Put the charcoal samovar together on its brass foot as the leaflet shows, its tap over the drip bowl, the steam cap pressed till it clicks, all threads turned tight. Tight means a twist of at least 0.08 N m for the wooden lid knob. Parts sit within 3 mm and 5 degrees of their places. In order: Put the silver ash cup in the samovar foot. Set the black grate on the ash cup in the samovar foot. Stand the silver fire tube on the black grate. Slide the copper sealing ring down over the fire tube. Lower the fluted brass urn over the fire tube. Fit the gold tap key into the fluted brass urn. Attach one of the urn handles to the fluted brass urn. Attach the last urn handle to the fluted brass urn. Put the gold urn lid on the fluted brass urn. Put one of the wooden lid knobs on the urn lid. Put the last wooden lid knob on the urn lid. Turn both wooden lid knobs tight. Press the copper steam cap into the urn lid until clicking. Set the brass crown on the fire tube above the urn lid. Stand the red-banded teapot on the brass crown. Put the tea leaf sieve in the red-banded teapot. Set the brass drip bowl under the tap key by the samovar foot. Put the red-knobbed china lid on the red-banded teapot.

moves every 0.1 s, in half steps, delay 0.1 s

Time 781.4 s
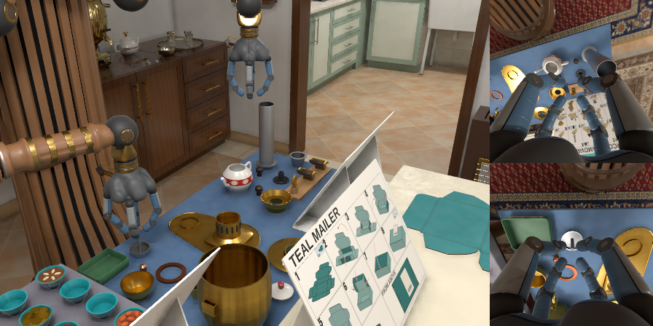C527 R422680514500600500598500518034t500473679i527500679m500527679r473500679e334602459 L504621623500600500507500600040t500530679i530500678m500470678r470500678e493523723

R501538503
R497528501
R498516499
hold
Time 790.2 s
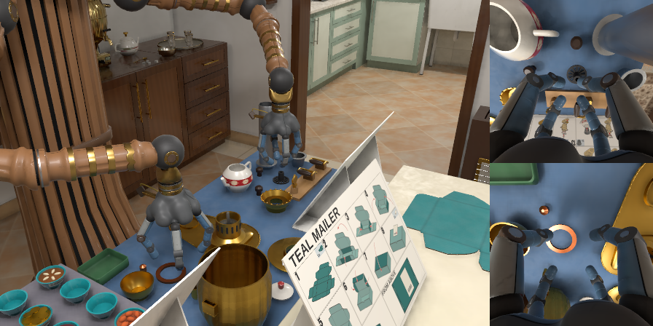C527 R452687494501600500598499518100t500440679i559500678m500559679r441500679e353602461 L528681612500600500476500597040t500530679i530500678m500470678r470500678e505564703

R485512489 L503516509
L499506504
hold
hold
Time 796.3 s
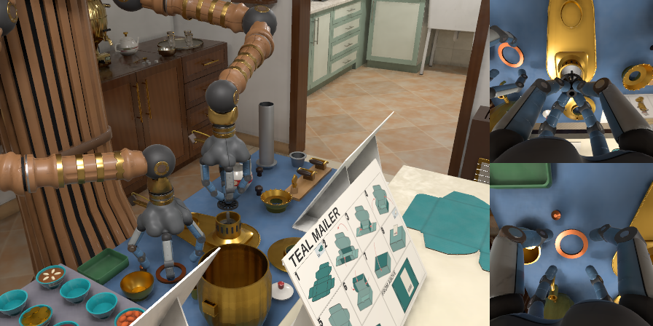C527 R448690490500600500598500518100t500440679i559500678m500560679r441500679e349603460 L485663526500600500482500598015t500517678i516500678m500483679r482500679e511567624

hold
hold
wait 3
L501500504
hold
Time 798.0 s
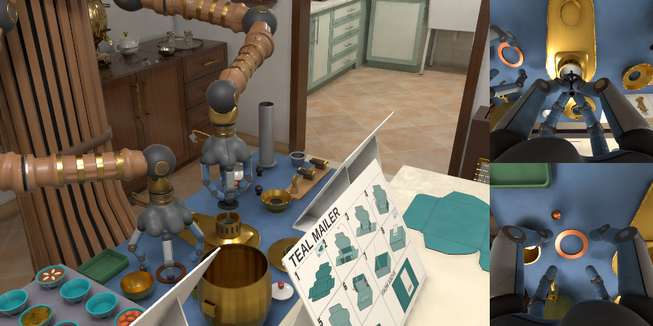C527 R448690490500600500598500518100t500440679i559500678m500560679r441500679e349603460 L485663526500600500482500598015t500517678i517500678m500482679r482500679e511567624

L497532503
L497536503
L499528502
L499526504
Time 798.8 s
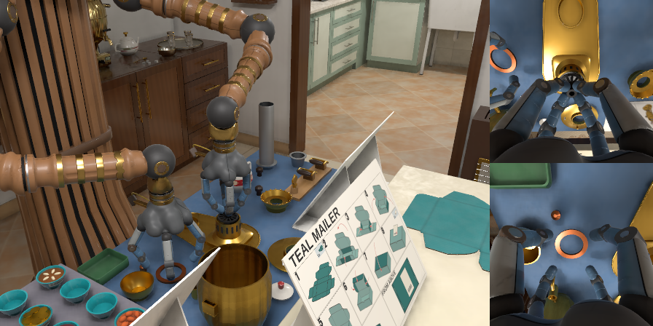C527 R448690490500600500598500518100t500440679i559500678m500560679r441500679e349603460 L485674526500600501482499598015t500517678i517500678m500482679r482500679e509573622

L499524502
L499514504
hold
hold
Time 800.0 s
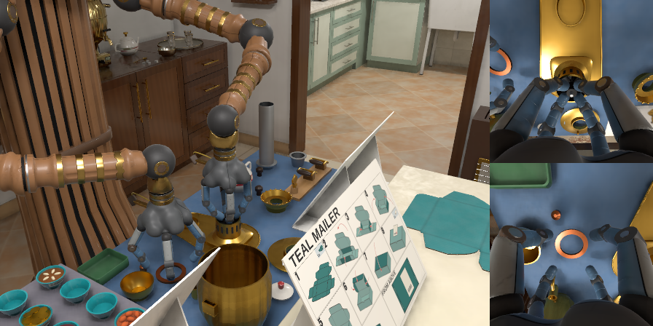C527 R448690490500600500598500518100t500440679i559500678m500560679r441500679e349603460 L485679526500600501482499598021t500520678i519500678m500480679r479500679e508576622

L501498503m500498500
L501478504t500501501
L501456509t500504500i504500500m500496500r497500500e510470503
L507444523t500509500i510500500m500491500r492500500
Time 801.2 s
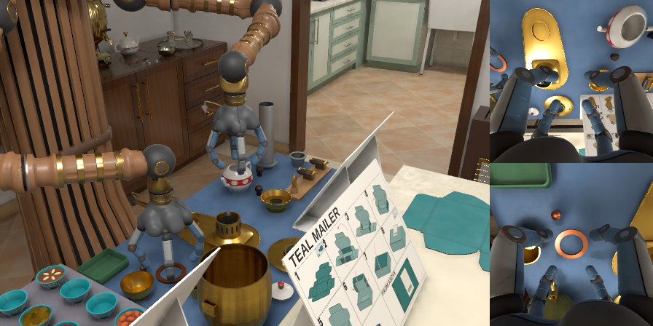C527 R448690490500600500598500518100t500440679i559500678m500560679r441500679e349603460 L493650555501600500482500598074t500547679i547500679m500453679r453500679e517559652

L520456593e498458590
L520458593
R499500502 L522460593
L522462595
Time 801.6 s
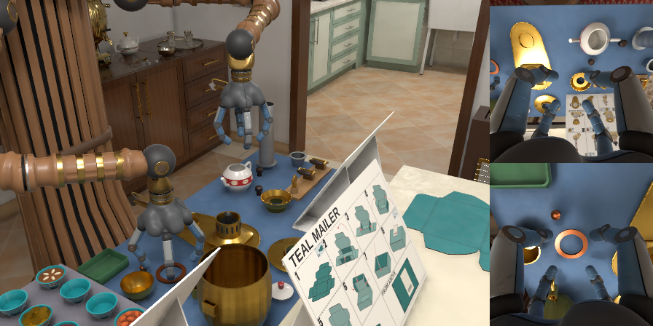C527 R448690490500600500598500518100t500440679i559500678m500560679r441500679e349603460 L497641572501600500482500598075t500547679i547500679m500453679r453500679e516550673

Re506500500 L522464595e475464595
L521466597e470460593
L521468597e463464593
L522472595e458470596
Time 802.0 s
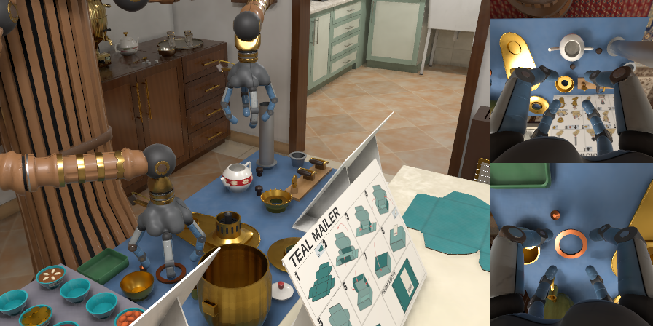C527 R448690490500600500598500518100t500440679i559500678m500560679r441500679e349603460 L503632596500600500482500598075t500547679i547500679m500453679r453500679e510542695

L523476598e452472590
L525480598e447476590
L525486598e444482583
L527490597500500500500e440482579
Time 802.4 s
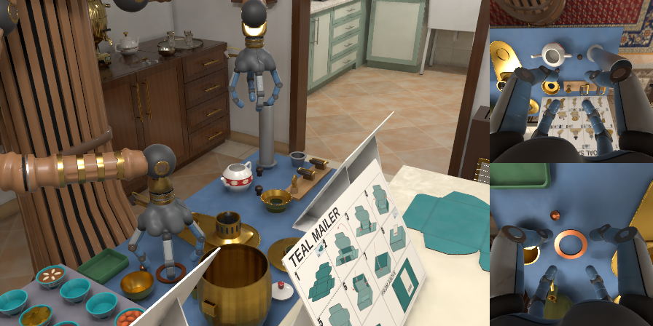C527 R448690491500600500598500518100t500440679i559500678m500560679r441500679e349604460 L508626617500600500482500598075t500547679i547500679m500453679r453500679e499537717

L527502597e438492574
L530514590e448498557
L528526574
L522526549
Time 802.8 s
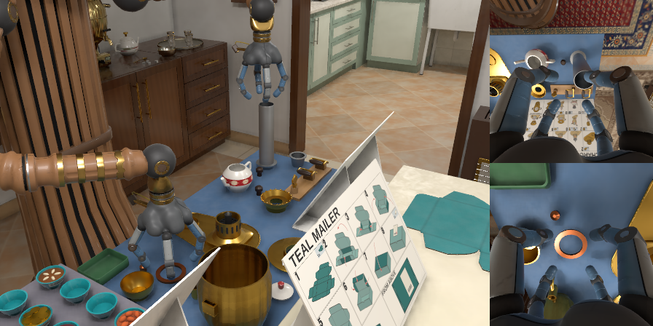C527 R448690491500600500598500518100t500440679i559500678m500560679r441500679e349603460 L514627636500600499482501598075t500547679i547500679m500453679r453500679e485536734

L514526528
L505514510
L499504502
hold
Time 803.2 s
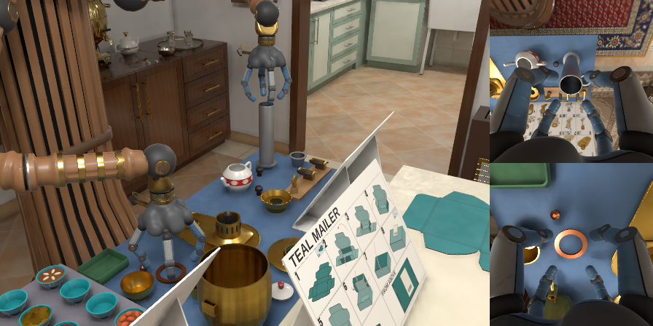C527 R448690491500600500598500518100t500440679i559500678m500560679r441500679e349603460 L518632643500600500482500598075t500547679i547500679m500453679r453500679e481538738

hold
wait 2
L496502499
L495500496
L495500496
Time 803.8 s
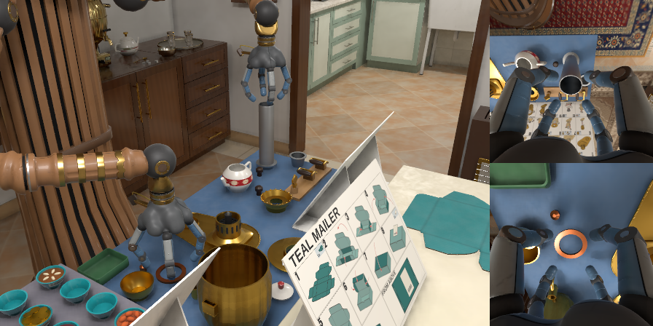C527 R448690491500600500598500518100t500440679i559500678m500560679r441500679e349603460 L518632643500600500482500598075t500547679i547500679m500453679r453500679e481538738

hold
hold
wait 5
L498518499
L498536499
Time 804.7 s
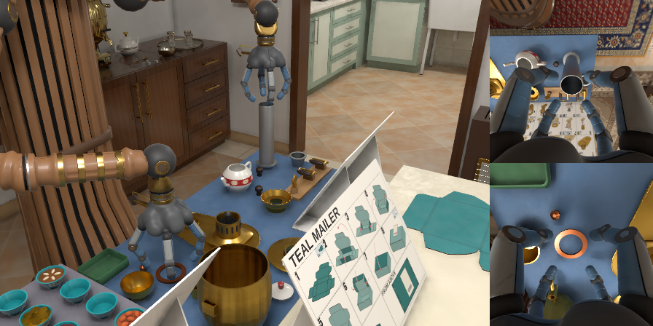C527 R448690491500600500598500518100t500440679i559500678m500560679r441500679e349603460 L518632643500600500482500598075t500547679i547500679m500453679r453500679e481538738

L498546499e508522494
L497546501e509522490
L497538501e508518494
L496526501
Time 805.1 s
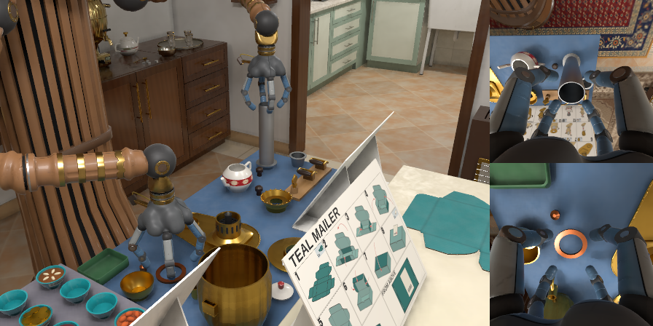C527 R448690491500600500598500518100t500440679i559500678m500560679r441500679e349603460 L518641643500600500482500598075t500547679i547500679m500453679r453500679e482543737

L496512499
hold
hold
Lt500497500i497500500m500504500r503500500
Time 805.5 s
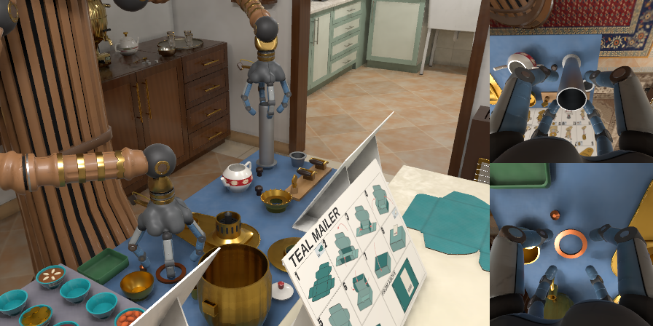C527 R448690491500600500598500518100t500440679i559500678m500560679r441500679e349603460 L518644643500600500482500598075t500547679i547500679m500453679r453500679e483545737

Lt500491500i491500500m500509500r508500500
Lt500488500i488500500m500513500r512500500
Lt500488500i487500500m500513500r512500500
Lt500488500i487500500m500513500r512500500
Lt500501500i488500500m500502499
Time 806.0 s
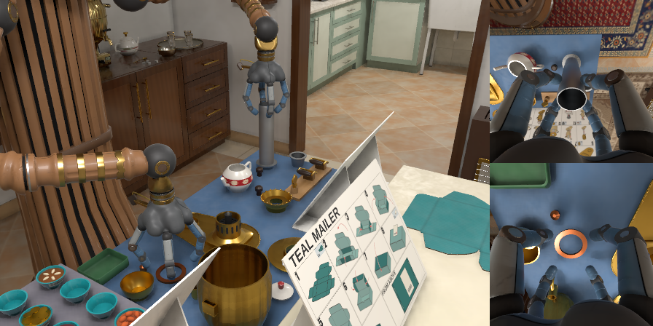C527 R448690491500600500598500518100t500440679i559500678m500560679r441500679e349603460 L518644643500600500482500598053t500536679i537500679m500463680r463500679e483545737

Lt500494497i492500496m500510495r508500496
Lt500488493i484500491m500519490r517500491
Lt500482492i478500487m500524488r523500488
hold
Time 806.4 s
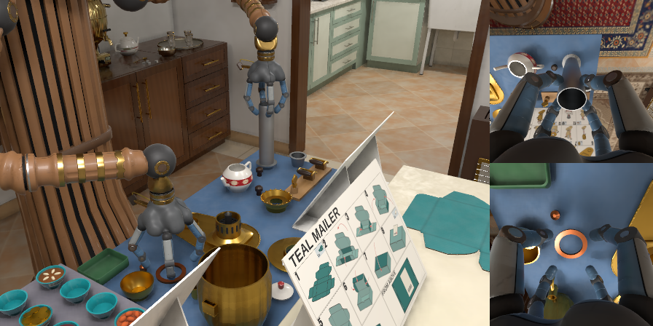C527 R448690491500600500598500518100t500440679i559500678m500560679r441500679e349603460 L518644643500600500482500598051t500536679i534500680m500465679r464500679e483545737

Lt500484493
hold
hold
L498476499
L497454501
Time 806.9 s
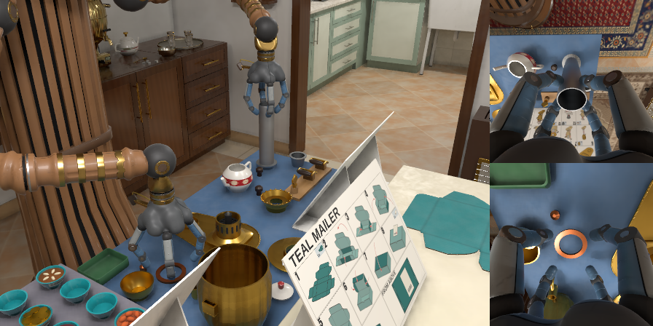C527 R448690491500600500598500518100t500440679i559500678m500560679r441500679e349603460 L518644643500600500482500598050t500535679i534500679m500466679r464500679e483545737

L497446501
L495446496
L492436480e511460487
L485428463e520454477
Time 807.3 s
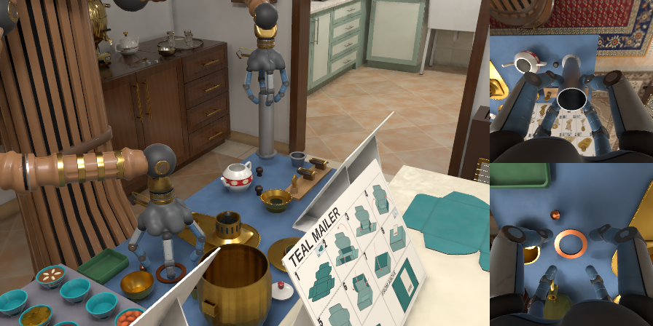C527 R448690491500600500598500518100t500440679i559500678m500560679r441500679e349603460 L517634643500600500482500598050t500535679i534500679m500466679r464500679e481540738

L478428438e536458459
L474434420m499522490e551466441
L471444408e556466430
L470454404e559474422
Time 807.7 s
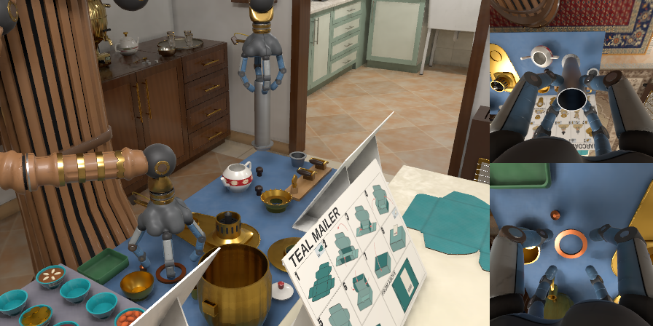C527 R448690490500600500598500518100t500440679i559500678m500560679r441500679e349603461 L513617628500600500482500598050t500535679i534500679m500466679r464500679e488531730

L469462402e559482416
L468466399e558482407
L466474397e554484398
L469478395e551490397
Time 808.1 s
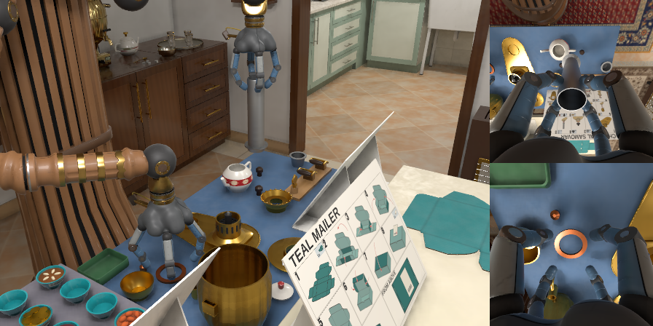C527 R448690491500600500598500518100t500440679i559500678m500560679r441500679e349603461 L507610606500600500482500598050t500535679i534500679m500466679r464500679e501526712

L469484395e545492395
L467490395e540494391
L467494395e534498389
L469496395e528504387
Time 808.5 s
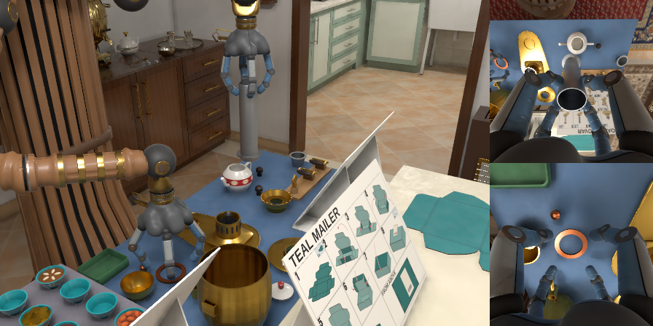C527 R448690490500600500598500518100t500440679i559500678m500560679r441500679e349603460 L500607583500600501482499598050t500535679i534500679m500466679r464500679e511524688

L469502395e521506383
L469506395e514506385
L469508395e509508389
L469510395m498522490r522501489e503514387
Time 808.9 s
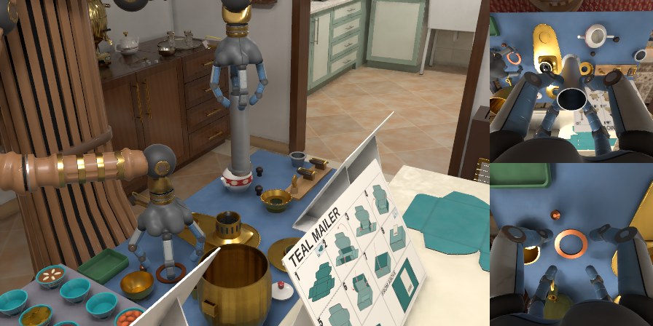C527 R448690490500600500598500518100t500440679i559500678m500560679r441500679e349603460 L494608559500600501482499598050t500535679i534500679m500466679r464500679e516525663

L470516398e497516387
L471520400e492520394
L474518412e489518410
L480518426e487514424
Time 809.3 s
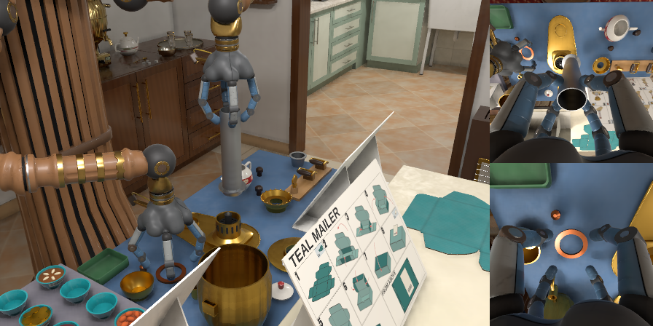C527 R448690490500600500598500518100t500440679i559500678m500560679r441500679e349603460 L488612537500600501482499598050t500535679i534500679m500466679r464500679e515528639

L485514449e490512448
L491508470e492508466
L497502489
L498500499
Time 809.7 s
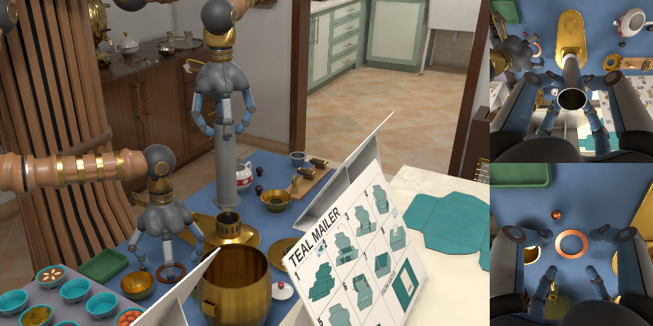C527 R448690490500600500598500518100t500440679i559500678m500560679r441500679e349603460 L485615526500600501482499598050t500535679i534500679m500466679r464500679e513531626

L499498504
hold
hold
hold
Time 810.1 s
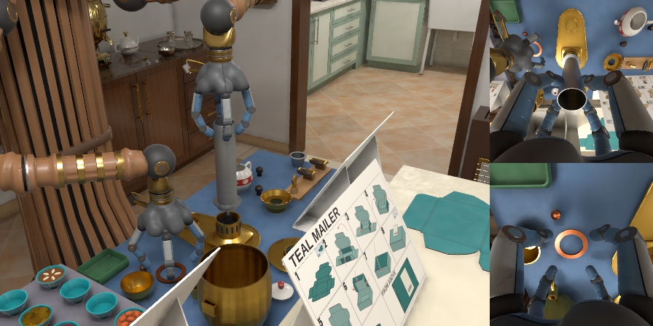C527 R448690490500600500598500518100t500440679i559500678m500560679r441500679e349603460 L485615526500600500482500598050t500535679i534500679m500466679r464500679e513531625

hold
hold
L500498506
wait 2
Li479501489m498521491r523500489
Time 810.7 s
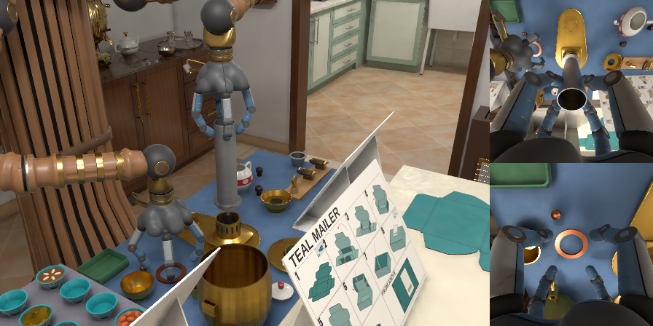C527 R448690490500600500598500518100t500440679i559500678m500560679r441500679e349603460 L485615526500600500482500598050t500535679i534500679m500466679r464500679e513531626

hold
hold
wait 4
L496512507499500497500
L490524511496500494500
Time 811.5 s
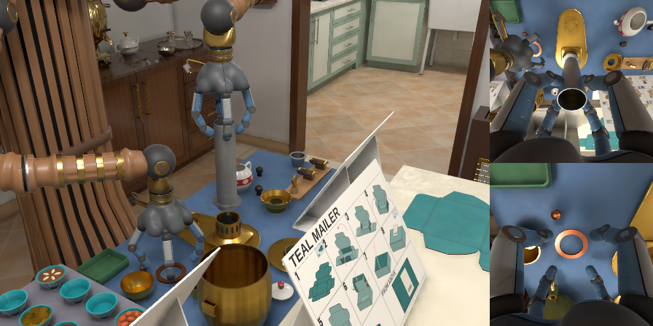C527 R448690490500600500598500518100t500440679i559500678m500560679r441500679e349603460 L485615526500600500482500598050t500535679i534500679m500466679r464500679e513531626

L487532513494500492500
L487530513494500492500
L491524510
L491516508497500497500e500500500
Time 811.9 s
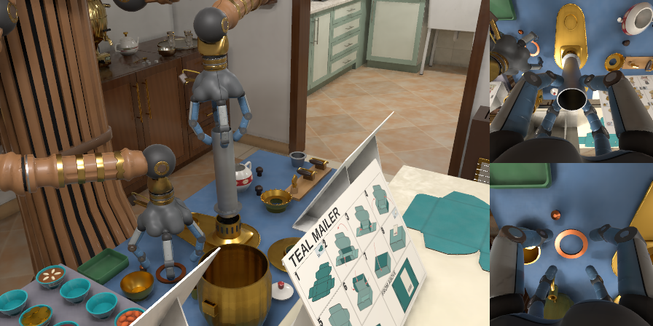C527 R448690490500600500598500518100t500440679i559500678m500560679r441500679e349603460 L483621528505600497482504598050t500535679i534500679m500466679r464500679e514533627

L496512505
L496508505
L496504505
L494500506
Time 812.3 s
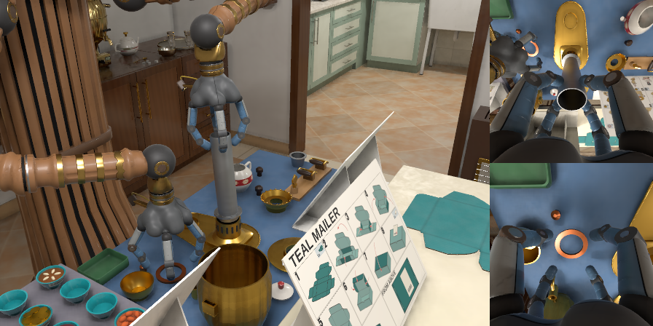C527 R448690490500600500598500518100t500440679i559500678m500560679r441500679e349603460 L482625529507600496482505598050t500535679i534500679m500466679r464500679e514534627

L509500497504500506500
L523504487508500513500
L521508488507500511500
L508510494
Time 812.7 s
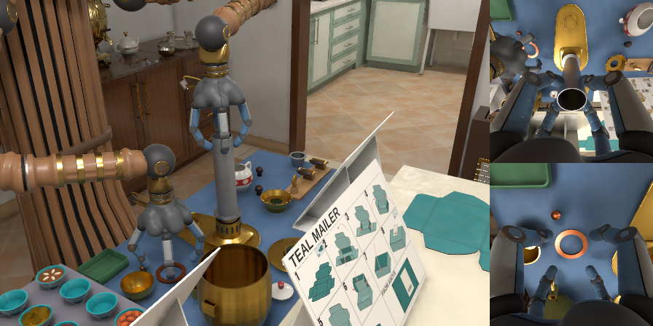C527 R448690490500600500598500518100t500440679i559500678m500560679r441500679e349603460 L484625527502600499482501598050t500535679i534500679m500466679r464500679e514536626

L500512500
L499512504
L499508504
hold
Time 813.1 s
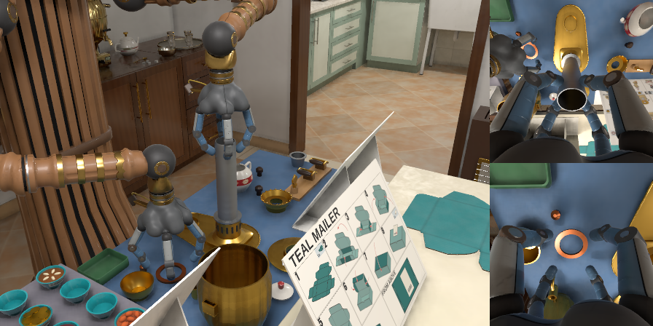C527 R448690490500600500598500518100t500440679i559500678m500560679r441500679e349603460 L485628526500600500482500598050t500535679i534500679m500466679r464500679e513539625

hold
hold
L499500504t500492497i489501495m499511496r512500495
Lt500501500i499500500m500501500r501500500
Li501500500m500499500r499500500
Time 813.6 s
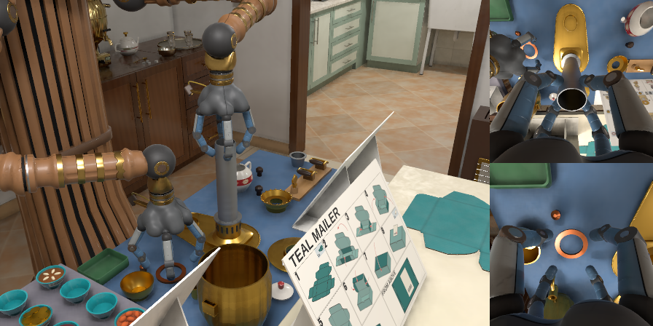C527 R448690490500600500598500518100t500440679i559500678m500560679r441500679e349603460 L485629526500600500482500598050t500535679i534500679m500465679r464500679e513539625

Lt500501500i501500500m500498500r498500500
Lt500501499i502500499m500498499r498500499
Lt500502499i502500499m500498499r498500499
Lt500509500i509500500m500492500r492500500
Lt500510500i513500499m500490500r491500500
Li510500500
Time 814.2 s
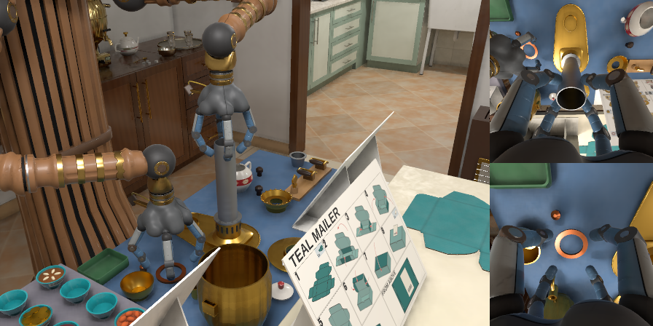C527 R448690490500600500598500518100t500440679i559500678m500560679r441500679e349603460 L485629526500600500482500598059t500540679i539500679m500461679r460500679e513539625

Lt500503500i504500500
hold
hold
R499510502 L499488502e499488497
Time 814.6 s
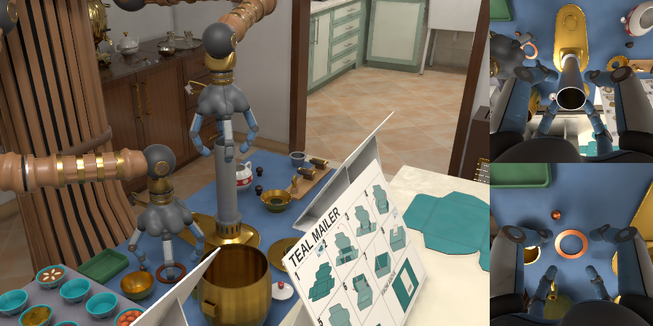C527 R448690490500600500598500518100t500440679i559500678m500560679r441500679e349603460 L485629527500600500482500598075t500547679i548500679m500453679r453500679e513539625

R497528503499498502500 L499466502e498474499
R497536503 L499452504t500499500i499500500m500501500r501500500e499470504
R499532504 L498452508t500496499i494500499m500506499r506500499e501474511
R499520502t500505500i495500500m500495500r506500500 L499462510492502499500t500498500i498500500m500502500r502500500e506484527
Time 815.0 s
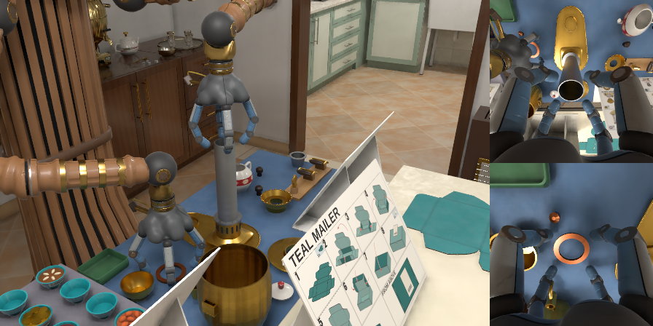C527 R448696490499600500598501519100t500440679i559500678m500560679r441500679e350605461 L485621527501600500482500598074t500547679i547500679m500453679r453500679e513535625

Rt500511500i490500500m500489500r511500500 L499476515479502500500t500498499i497500499m500503499r502500499e514498559
R499502502t500512500i489500500m500488500r512500500 L500486525466504500500t500495499i494500498m500506498r506500498e519512590
Rt500512500i489500500m500488500r512500500 L499490535458506499500t500500501i500500501m500499501r499500501e520524620
Rt500511500i489500500m500488500r512500500 L500492544452508499500t500501501m500498501e514542643
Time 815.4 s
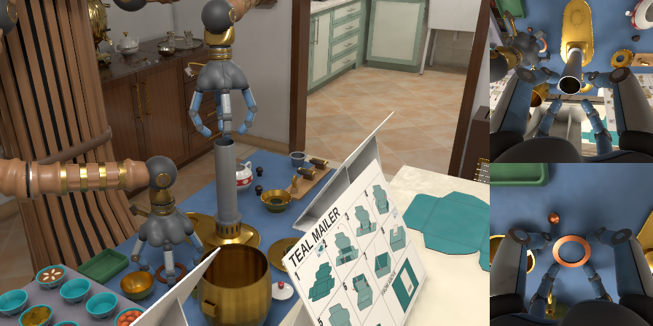C527 R448698490499600500598501519079t500451679i550500678m500550679r451500679e350606462 L485616529501598482485518597064t500542678i542500677m500458677r458500677e516533638

Rt500511500i489500500m500488500r512500500 L499502554448508500500e504562663
Rt500499500i493500501m500501500r499500500e506498502 L502514559448506498500e490566671
Rt500501499i498500499m499496498r504500498e508498502 L500524563446506497500e475554668
Rt500506498i491500497m500489496r511500496 L499540563449506496500e459570665
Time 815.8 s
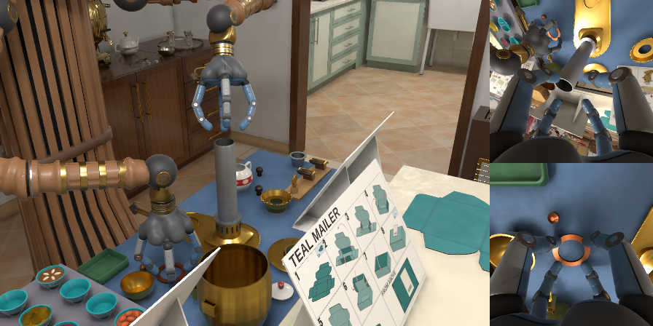C527 R448697491500600500598500519064t500458679i541500679m500542679r458500679e350606462 L485616539501585447490553584070t500545679i544500679m500455679r455500679e517544671

Rt500510497m500487496r514500496 L497556560451506497500e437616660
Rt500509498i490500497m500488497r514500497 L497568556453506497500
Rt500507498i488500496m500487496r514501496 L497584554455504496500
L495596549458502495500
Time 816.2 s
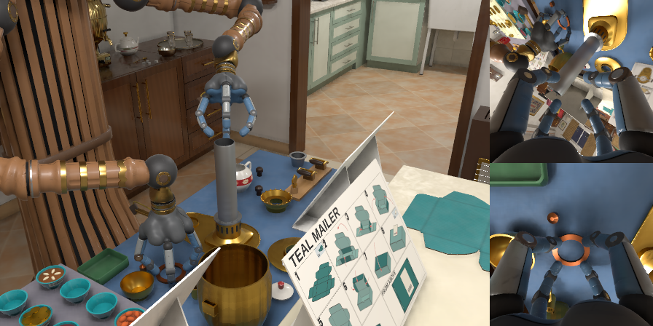C527 R448697491500600500598500519059t500461678i541500679m500540678r459499679e350606462 L485628551501560420495580560070t500545679i544500679m500455679r455500679e503567706

Rr514501495 L494598538461502496500
L495588528470502496500
L496566518480502498500
L497542510490502499500
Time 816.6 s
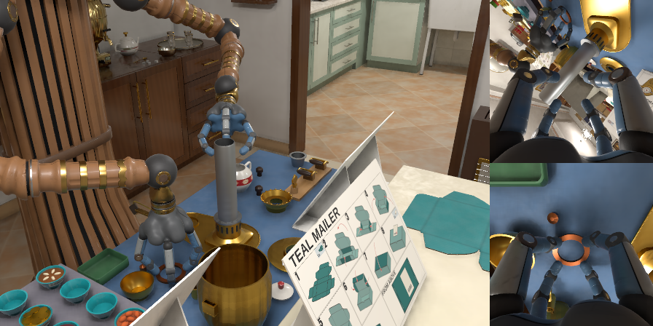C527 R448697491500600499598500519059t500462678i541500679m500540679r459499679e350606462 L485646558501537407499593537070t500545679i544500679m500455679r455500679e481592723

L499520504
L497506501500500500500
hold
hold
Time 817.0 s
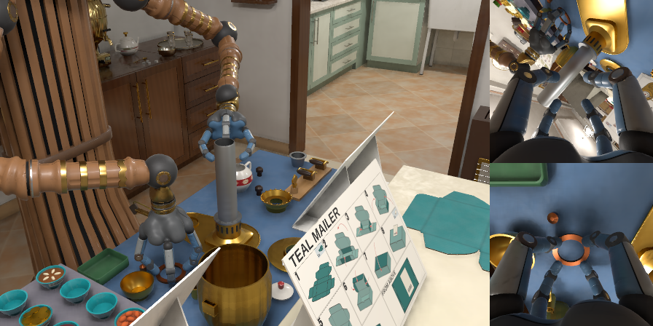C527 R448697491500600500598500519059t500461678i541500679m500540679r459499679e350606462 L484650559501534406500594534070t500545679i544500679m500455679r455500679e478595724

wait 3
L499502497
L499502496
hold
hold
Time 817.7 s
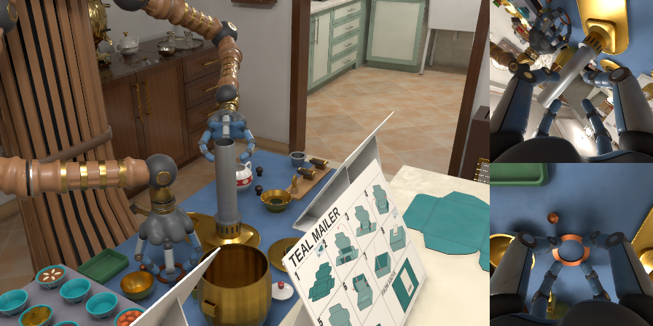C527 R448697491500600500598500519059t500461678i541500679m500540679r459499679e350606462 L485650559501534406500594534070t500545679i544500679m500455679r455500679e478595724

hold
Lt500493501i500499501m500501502r501500501
Lt500475501i495498503m500505505r506499504
Lt500450494i492496508m499509509r509498509
Lt500436481i489495509m499511508r509497509
